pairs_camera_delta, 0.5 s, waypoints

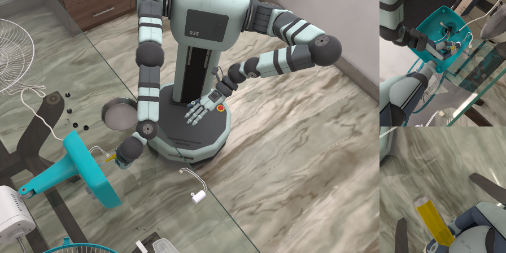R -252 88 1171, -66 -26 71, 26 80 54, 0, tips 15 35 103, 15 42 104, 5 39 51, -9 36 47. L 39 -42 1232, -31 64 70, 66 -38 65, 24, tips 47 -87 62, 23 -122 80, 4 -126 89, -15 -121 82. Camera 1133, 11 -50 -86

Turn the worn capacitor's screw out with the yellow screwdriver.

R: position x=-2 y=-1 z=-2 rotation rx=+6.4 ry=-4.3 rz=+2.8 thumb thumb_x=+2 thumb_y=+30 thumb_z=-18 index index_x=+5 index_y=-25 index_z=-16 middle middle_x=+0 middle_y=-1 middle_z=+1 ring ring_x=+0 ring_y=+0 ring_z=+0 | L: position x=-1 y=+0 z=+0 rotation rx=+0.0 ry=+0.1 rz=+0.0 grip=-1 thumb thumb_x=+0 thumb_y=+0 thumb_z=+1 index index_x=+0 index_y=+0 index_z=+0 middle middle_x=+0 middle_y=-1 middle_z=-2 ring ring_x=+0 ring_y=+0 ring_z=+0
